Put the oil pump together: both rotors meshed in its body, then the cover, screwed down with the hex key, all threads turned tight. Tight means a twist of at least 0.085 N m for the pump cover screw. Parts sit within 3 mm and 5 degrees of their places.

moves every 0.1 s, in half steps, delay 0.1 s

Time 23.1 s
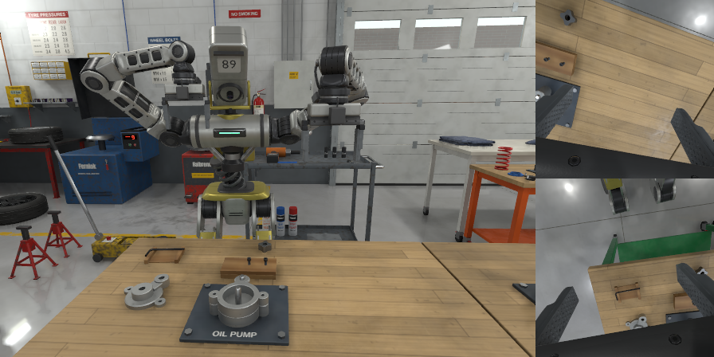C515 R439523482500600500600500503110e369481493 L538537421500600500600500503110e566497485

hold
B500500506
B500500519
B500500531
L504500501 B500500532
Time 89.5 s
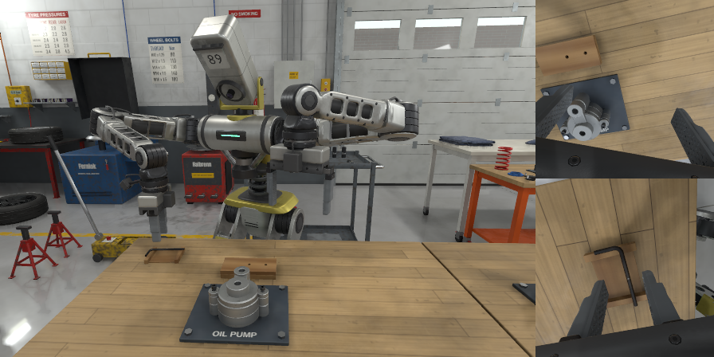C515 R429590431500600500499500600039e377517479 L517557396500600500589500454110e580515429

R504502501500498500500
R498500500 L500500500500502500500
hold
hold
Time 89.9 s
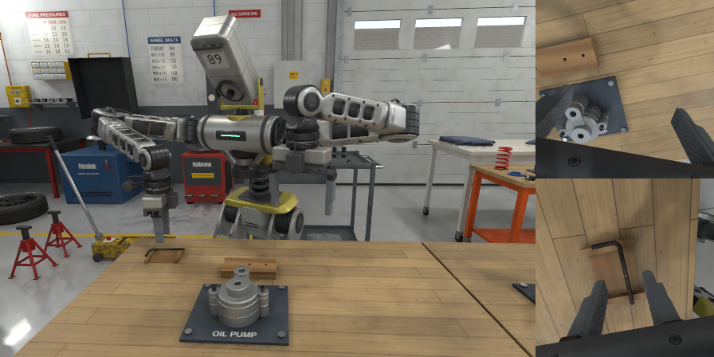C515 R430591431500600500496500600039e378518478 L518558396500600500588500453110e581516430

R506502501500502500496
R516506500500502500486
R526514500
R528520500500502498497
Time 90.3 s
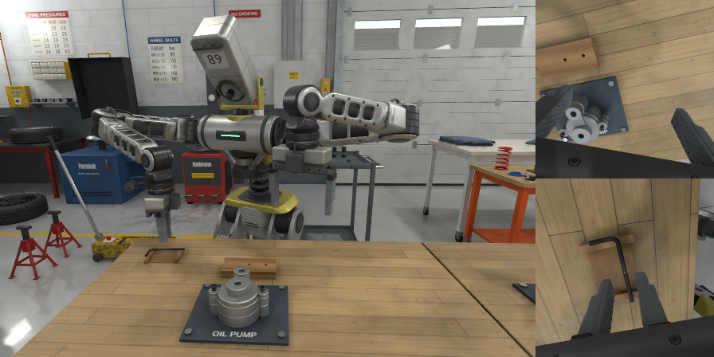C515 R432592432500600500497500600025e379518477 L518558396500600500588500453110e581516430

R524524501
R516526500500502500500
R506526499
R502524500
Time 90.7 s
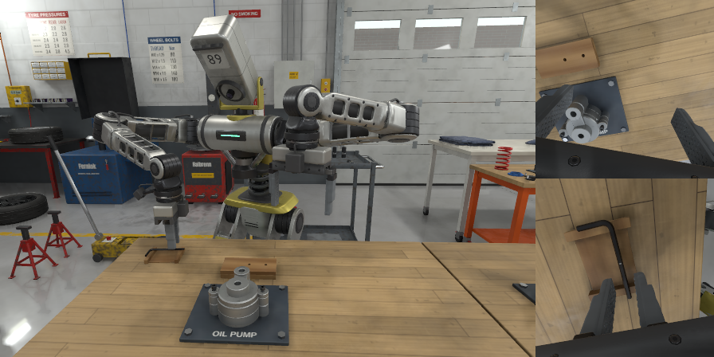C515 R437597432500600500498500600022e382521474 L518558396500600500588500453110e581516430

R500518500
R500512500
Re502498498
hold
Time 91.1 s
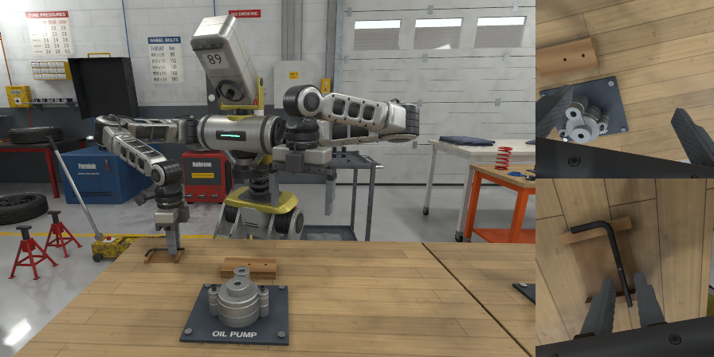C515 R437601432500600500498500600022e382523474 L518558396500600500588500453110e581516430

hold
hold
R500500500500500500478
hold
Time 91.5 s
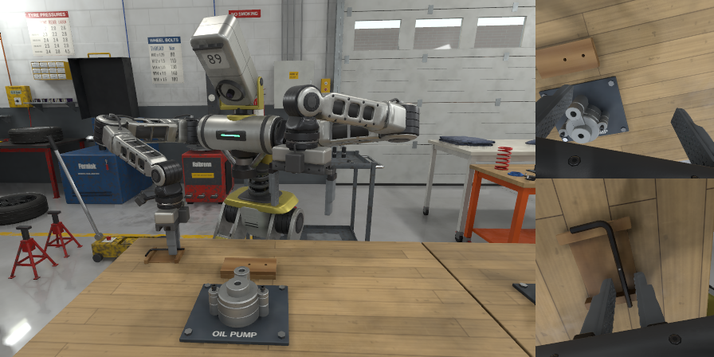C515 R437601432500600500498500600021e383523473 L518558396500600500588500453110e581516430

hold
hold
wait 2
R500496500 L494498501500492500500
R500492500 L485496504500480500493
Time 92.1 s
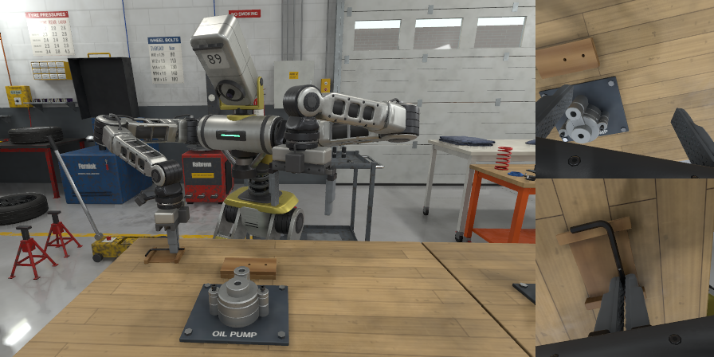C515 R437601432500600500498500600004e383523473 L518558396500600500589500454110e581516430

R500486500 L475492507500466500500
R498480500500498500500 L467488507500452500492
R496474499500492500500 L456484510500438500500
R496472499500484500500 L446482513500428500492e462462481
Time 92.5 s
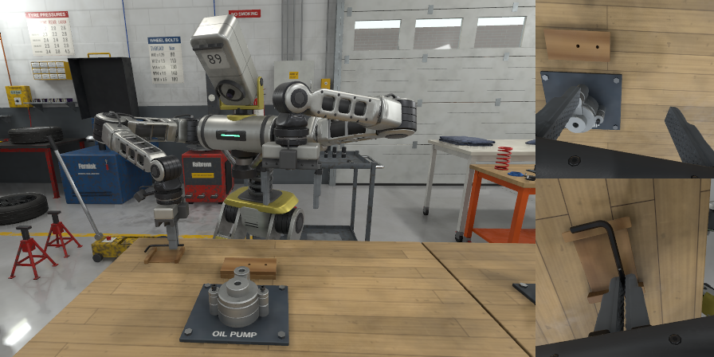C515 R437597432500600500497500600004e382521474 L512556398500600500598500482095e577513428

R490474499500466500500 L444484512500422500500e458458482
R484474496500448500500 L444486512500420500492e458460484
R480474495500432500500 L444490512502420502500
R477476495500420500500 L446494513502420502493
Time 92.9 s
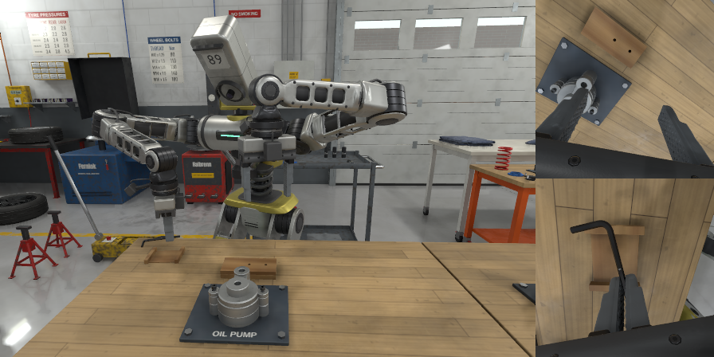C515 R435592431500600500473500596004e381519476 L501552400500600500594500533079e569505423

R475476494498416500500 L446496513502420500500
R477476495498414500500 L444498512502420500493
R477476495498412500500 L444500512502420502500e454468494
R477476495496412499500 L446500513502420502493
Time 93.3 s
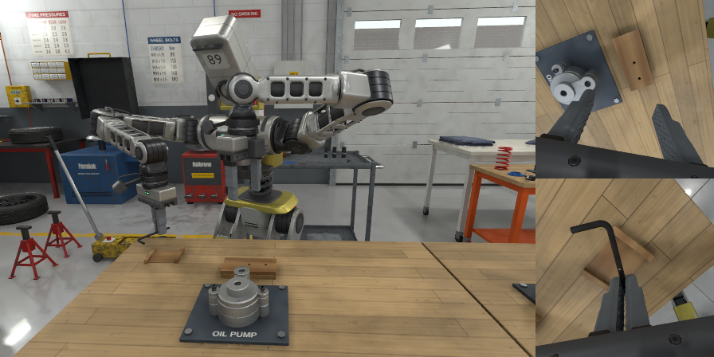C515 R429586430501600499417501555004e377518479 L487552403499600502552499585065e559499420

R477476495496414497500 L445498515502420502500
R477476495496414497500e485492518 L443500514504420503492
R477476495492416497500 L440498514508422503500
R477474493489418494500 L433496515511424506493
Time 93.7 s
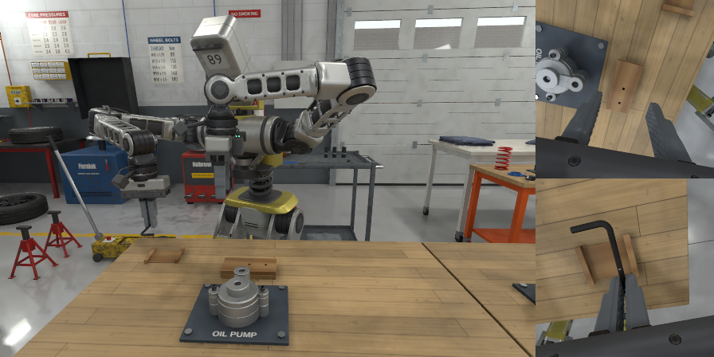C515 R424580429503600497400503493004e374517483 L474551406497600503494497600050e548493419

R477474491483422492500 L427494518515426508500e449480501
R477472491478426487500 L425492520517428510493
R477470491474430482500 L422490521519432511500
R477470491471434480500 L418492521522434513495
